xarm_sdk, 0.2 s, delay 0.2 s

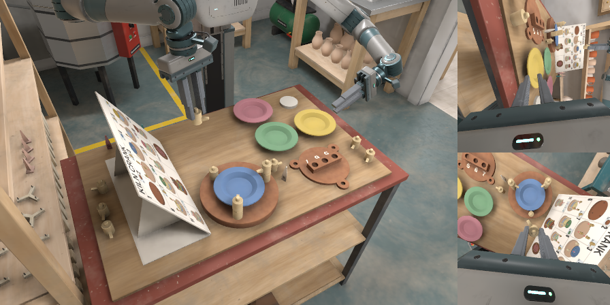R 658 -375 1099, 12 4 -99, 33 -95 0, 26. L 612 190 886, 3 -91 -41, 1 -41 91, 21. Base. Camera 1323 -612 1640, -64 32 -70, 45 89 -1
right.set_servo_cartesian([658.2, -375.4, 1099.0, 180.0, -7.6, 19.0])
right.set_gripper_position(175)
left.set_servo_cartesian([611.7, 190.1, 886.1, 113.9, -0.2, 2.0])
left.set_gripper_position(137)
base.move(0.0, 0.0, 0.0)

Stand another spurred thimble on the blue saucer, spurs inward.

right.set_servo_cartesian([669.2, -354.2, 985.1, 179.9, -7.8, -3.6])
right.set_gripper_position(0)
left.set_servo_cartesian([611.6, 189.8, 886.2, 114.0, -0.3, 2.1])
base.move(0.1, 0.0, 0.0)
